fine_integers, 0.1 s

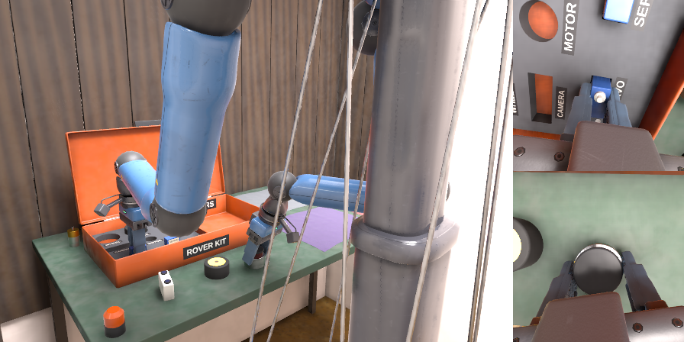R 324 -113 31, 37 5 -93, 14 -99 0, 55. L 527 124 56, 0 0 -100, -100 8 0, 19. Base. Camera -341 534 492, 69 -68 -24, -70 -72 1
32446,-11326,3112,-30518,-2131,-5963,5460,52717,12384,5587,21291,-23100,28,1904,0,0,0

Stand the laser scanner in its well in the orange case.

32447,-11318,3088,-30514,-2135,-5960,4487,52734,12382,5562,21291,-23098,27,4404,0,0,0
